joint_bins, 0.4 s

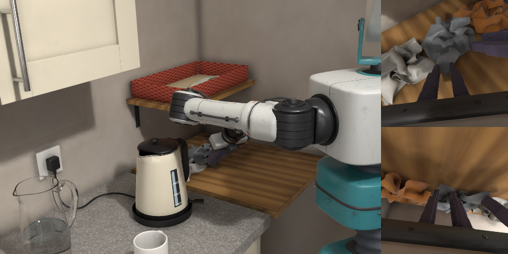R joints 59 -13 -31 36 34 -49 -20, 717 103 32, 52 50 -70, -69 73 1, 25. L joints 89 33 -113 93 -139 60 91, 643 192 32, 66 11 -75, 16 -99 0, 24. Torso joints 402. Base. Camera -736 741 672, 90 -30 -33, -33 -94 -4

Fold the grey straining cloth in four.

140 120 132 98 137 141 113 44 125 123 129 117 129 123 125 47 128 128 128 128
